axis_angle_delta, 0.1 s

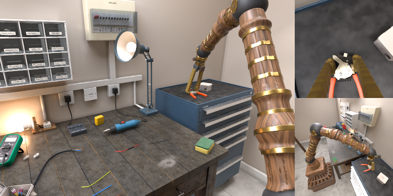R 889 -517 987, 29 -6 -96, -20 -98 1, 53. Camera -90 569 1401, 78 -53 -32, -56 -83 0

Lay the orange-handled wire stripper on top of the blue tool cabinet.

position: 0.0 0.0 -0.4; rotation: 0.48 0.88 0.03 0.3; gripper: 3.0
